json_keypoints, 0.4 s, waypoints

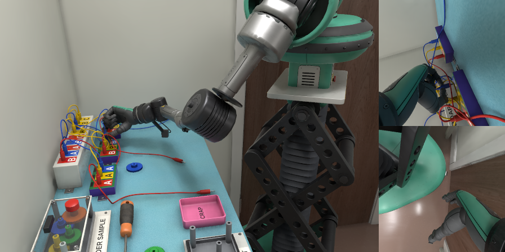R -21 -270 450, -68 -6 -73, 73 -6 -68, 96, tips 15 -12 123, 21 106 124, 4 106 125, -13 107 122, -28 104 102. L 577 234 859, 55 72 -43, -81 58 -5, 1, tips 18 -34 106, 19 -55 108, 7 -44 65, -10 -42 58, -21 -41 53. Base. Camera -103 953 1319, 40 -81 -42, -90 -43 -3
{"right": {"points": [60.2, -263.7, 537.4, -63.9, -267.1, 489.0, 21.1, -273.9, 410.4], "thumb": [15.0, -12.1, 123.1], "index": [21.1, 105.7, 124.2], "middle": [4.0, 106.4, 125.3], "ring": [-12.5, 106.7, 121.6], "little": [-28.2, 104.4, 102.2]}, "left": {"points": [511.2, 147.6, 910.0, 568.7, 239.9, 858.3, 585.3, 227.9, 859.5], "thumb": [18.0, -34.0, 106.4], "index": [18.7, -55.3, 108.5], "middle": [6.5, -43.9, 65.4], "ring": [-10.3, -41.9, 58.1], "little": [-21.4, -41.1, 52.7]}, "base": [0.0, 0.0, 0.000]}

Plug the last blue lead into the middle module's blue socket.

{"right": {"points": [60.2, -263.6, 537.4, -63.9, -267.0, 489.1, 21.1, -273.8, 410.4], "thumb": [14.9, -12.0, 123.1], "index": [21.1, 105.6, 124.3], "middle": [3.9, 106.3, 125.3], "ring": [-12.6, 106.7, 121.6]}, "left": {"points": [510.3, 148.1, 902.7, 568.0, 240.3, 851.1, 584.2, 228.6, 852.2], "thumb": [18.0, -44.0, 101.4], "index": [20.7, -44.3, 102.5], "middle": [6.5, -43.9, 65.6], "ring": [-10.3, -41.9, 59.1], "little": [-20.8, -41.1, 52.8]}, "base": [0.1, -0.2, -0.001]}
